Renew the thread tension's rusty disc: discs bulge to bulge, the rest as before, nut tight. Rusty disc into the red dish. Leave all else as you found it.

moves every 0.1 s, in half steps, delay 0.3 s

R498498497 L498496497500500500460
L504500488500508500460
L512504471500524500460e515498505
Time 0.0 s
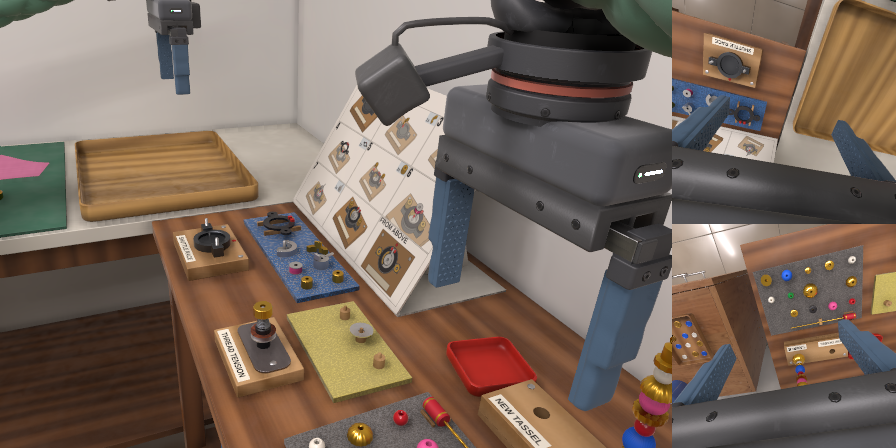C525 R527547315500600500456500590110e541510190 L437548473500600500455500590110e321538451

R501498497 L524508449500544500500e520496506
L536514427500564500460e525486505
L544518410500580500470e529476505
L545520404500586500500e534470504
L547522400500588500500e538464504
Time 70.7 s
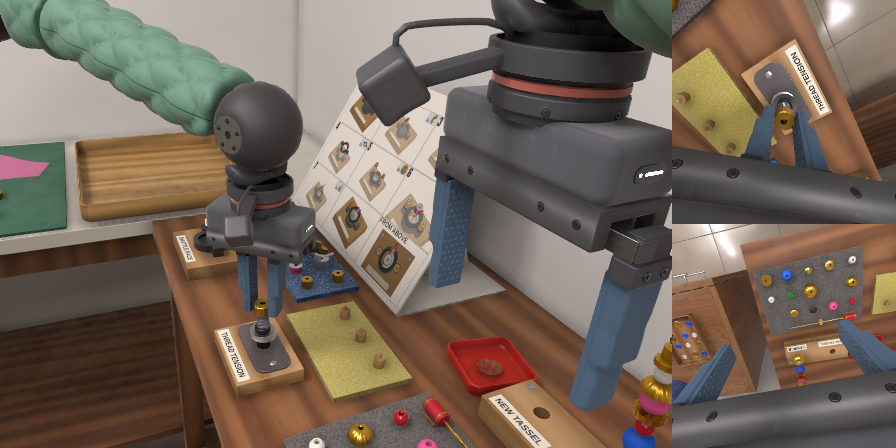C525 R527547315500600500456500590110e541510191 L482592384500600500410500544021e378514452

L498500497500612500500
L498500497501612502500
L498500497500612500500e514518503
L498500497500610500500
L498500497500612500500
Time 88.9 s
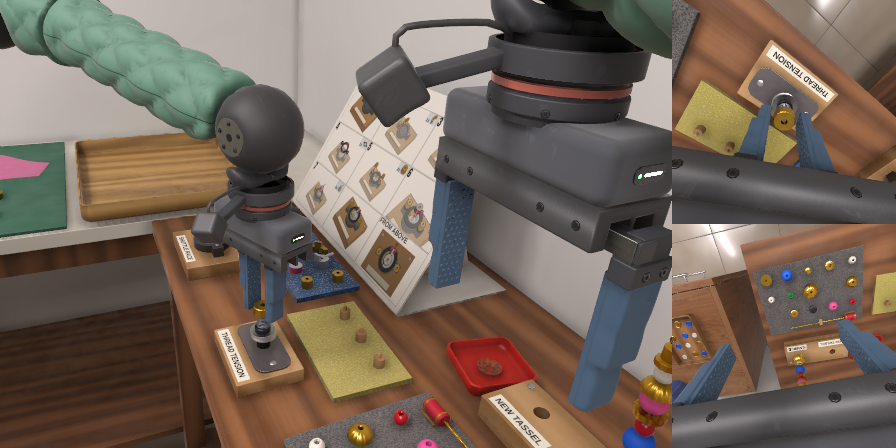C525 R527547315500600500456500590110e541510191 L482593384500600500419500559028e378517452

L498496497500416500500
L498498497500458500500
hold
L501496497
hold
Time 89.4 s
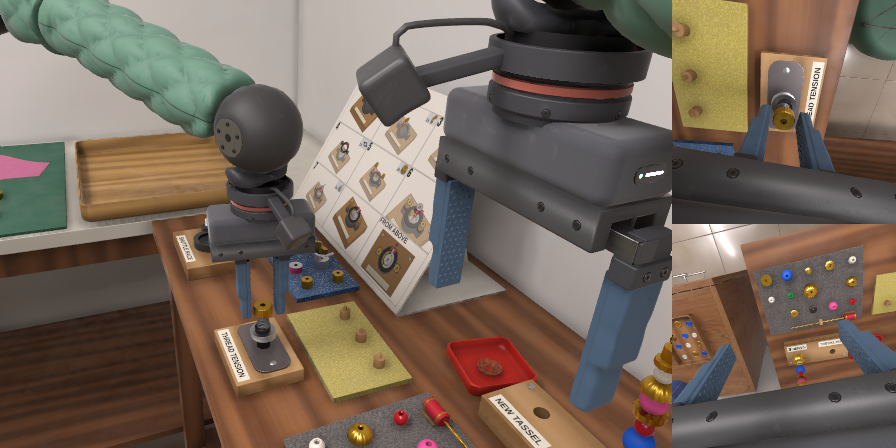C525 R527547315500600500456500590110e541510191 L482593384500600500405500467028e378512451

hold
L499496498500500500484
hold
hold
hold
L498498497500508500500e511498498
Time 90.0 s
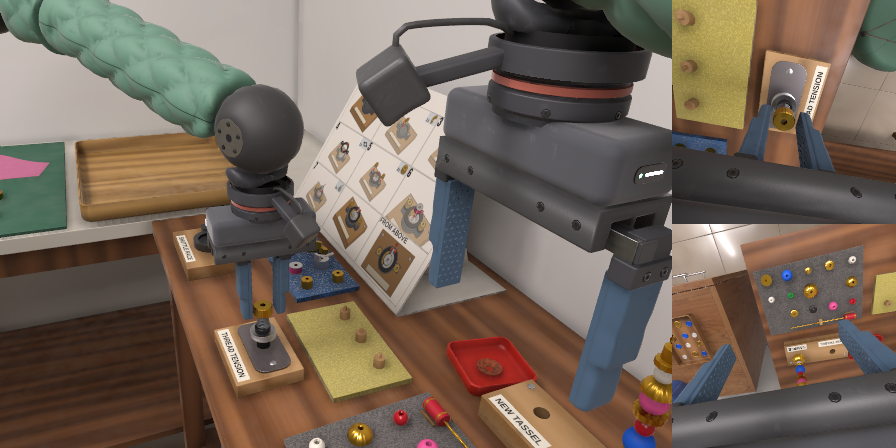C525 R527547315500600500456500590110e541510191 L482593384500600500407500463025e378512450

L498498497500546500500e510504501
L498498497500586500500
L499498498500606500500e512524507
L499498498500610500500
L499498498500612500500e512522507
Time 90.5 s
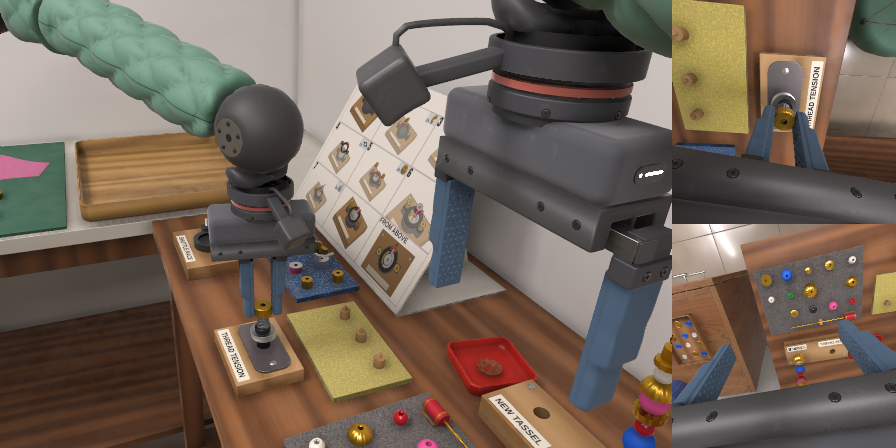C525 R527547315500600500456500590110e541510191 L482593384500600500401500484021e378512450

L499498498500612500500
L498498497500608500500e512518504
L498498497500610500500
L498498497500610500500e512518504
L499498498500610500500
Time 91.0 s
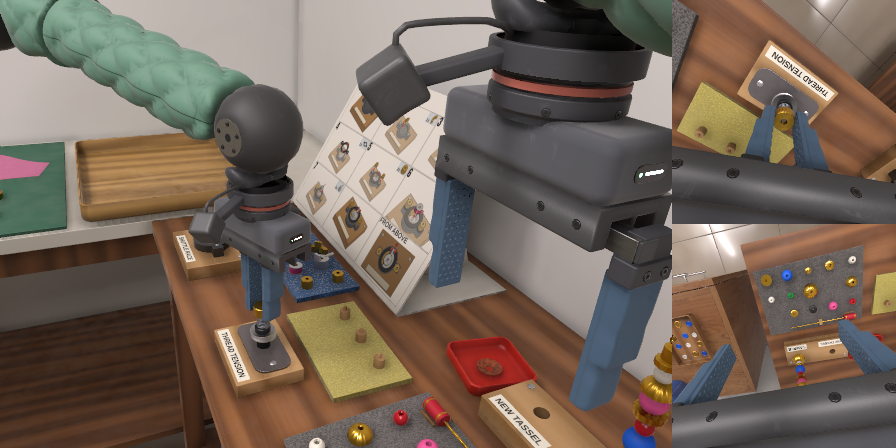C525 R527547315500600500456500590110e541510191 L482593384500600500434500575021e378517453

L499498498500610500500e512516504
L499498498500610500500
L498498497500610500500e511514502
L498498497500608500500
L498498497500608500500
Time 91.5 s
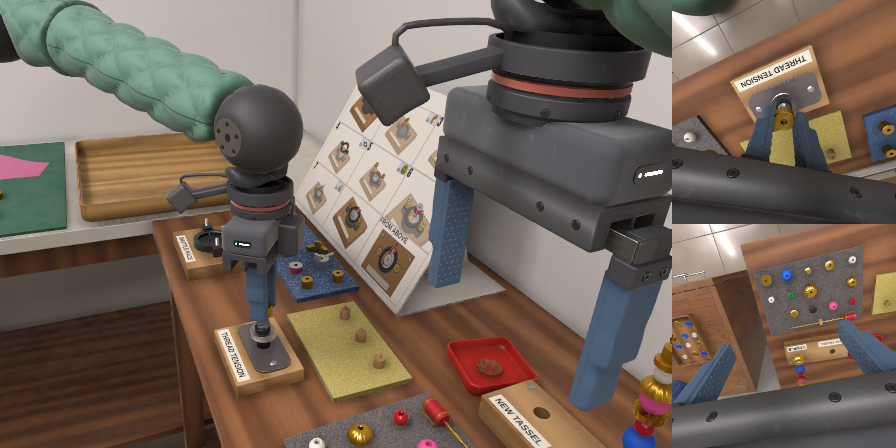C525 R527547315500600500455500590110e541510191 L482593384500600500530500595021e378522454

L498498497500610500500e511516502
L498498497500610500500
L498498497500610500500e511514502
L498498497500608500500
L498498497500610500500e511514502
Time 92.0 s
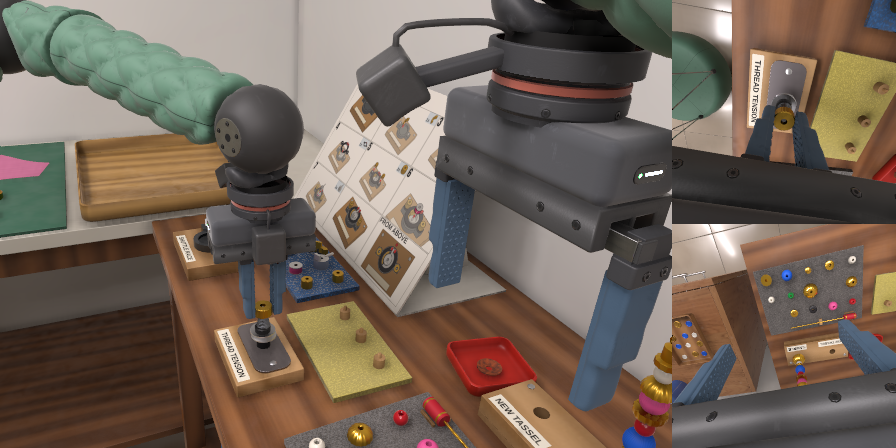C525 R527547315500600500456500590110e541510191 L482593384500600500597500524021e379526455

L498498497500608500500
L498498497500608500500e513514501
L498498497500612500500
L498498497500610500500e508510502
L498498497500604500500
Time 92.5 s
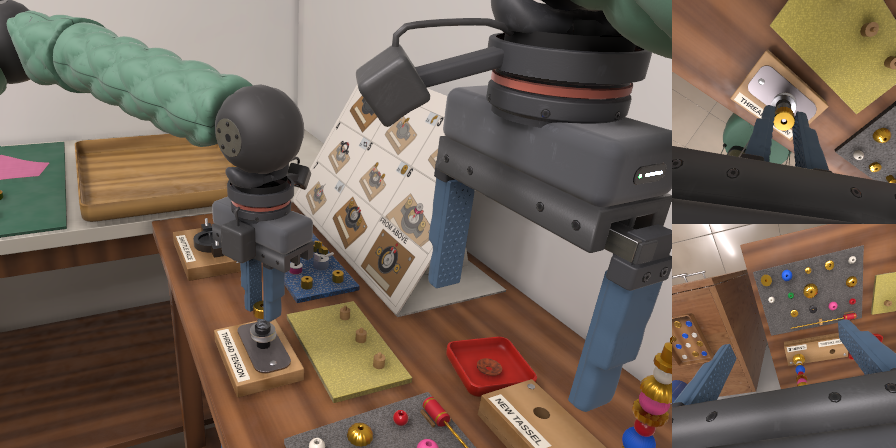C525 R527547315500600500456500590110e541510191 L482593384500600500579500438021e379529456

L498498497500594500500
L498498497500570500500e510508501
L498498497500548500510
L498498497500524500507
hold
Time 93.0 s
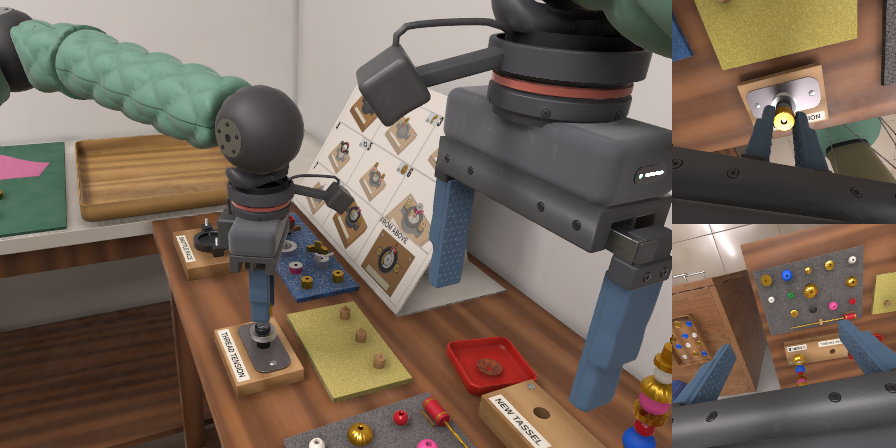C525 R527547315500600500456500590110e541510191 L482593384500600500487500401021e379533457

hold
L499496498500496500500
L501496497500464500500
L501498497500420500500e506492498
L499498498500396500500
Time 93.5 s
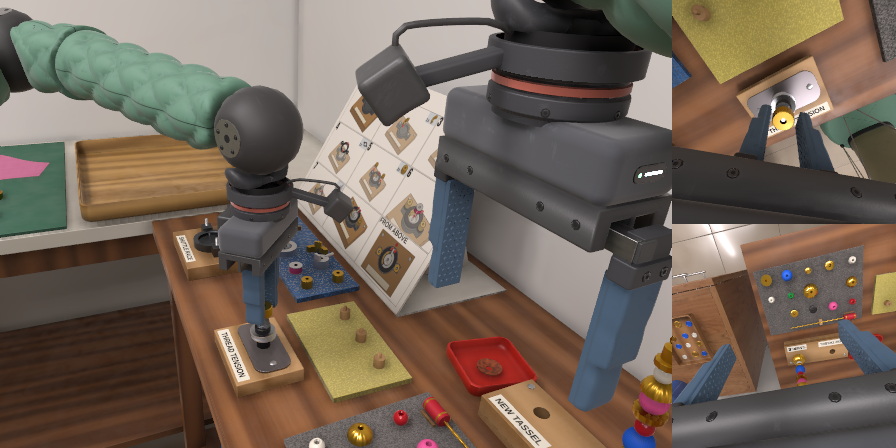C525 R527547315500600500456500590110e541510191 L482593384500600500472500404028e379533457

L499496498502392499500e508490497
L499496498502390499500
L500496496500390500500e509488496
L498498497500390500500
L499496498500390500500e508488495
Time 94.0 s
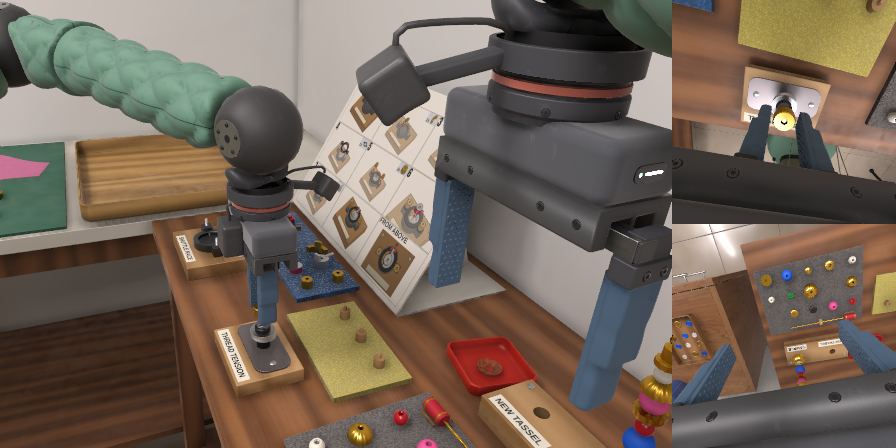C525 R527547315500600500455500590110e541510191 L482593384500600500549500413028e379531456

L499498498500392500500
L501496497500392500500e509486496
L500496496500392500500
L499496498500392500500e508484495
L499498498500392500500
